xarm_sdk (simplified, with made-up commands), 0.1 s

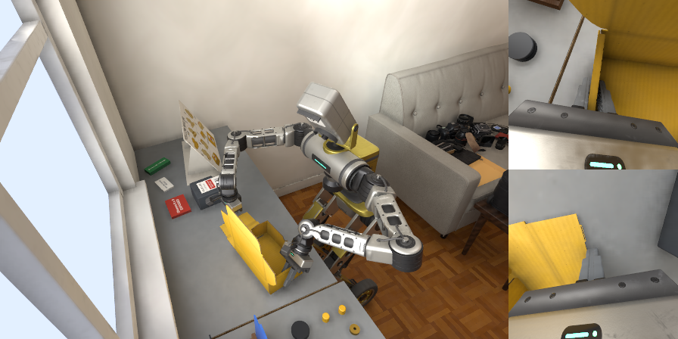R 478 -115 13, 1 -8 -100, 10 -99 8, 0. L 452 266 24, 57 14 -81, 5 -99 -14, 15. Base. Camera 763 790 1000, -32 -71 -62, -88 47 -8
right.set_servo_cartesian([478.4, -114.5, 12.7, 175.7, 0.1, 5.8])
right.set_gripper_position(0)
left.set_servo_cartesian([452.1, 265.6, 24.3, -170.4, -34.4, -2.8])
left.set_gripper_position(119)
base.move(0.0, 0.0, 0.0)

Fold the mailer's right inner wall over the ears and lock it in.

right.set_servo_cartesian([478.6, -110.1, 12.7, 176.1, 0.2, 5.9])
left.set_servo_cartesian([452.9, 267.9, 11.3, -168.1, -34.3, -3.4])
left.set_gripper_position(89)
base.move(0.0, 0.1, 0.0)
